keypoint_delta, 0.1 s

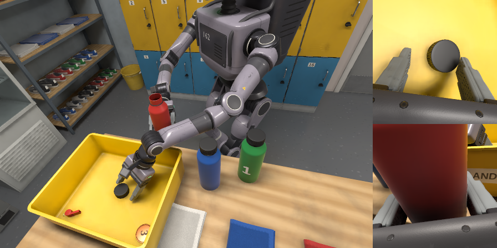R -153 539 524, 5 17 -98, -100 0 -5, 74. L -271 609 319, -58 76 -28, -68 -27 68, 67. Camera 645, -8 71 70, 99 11 0

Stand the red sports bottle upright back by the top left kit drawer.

R500500500490500500510500501 L500486500500500500500500500
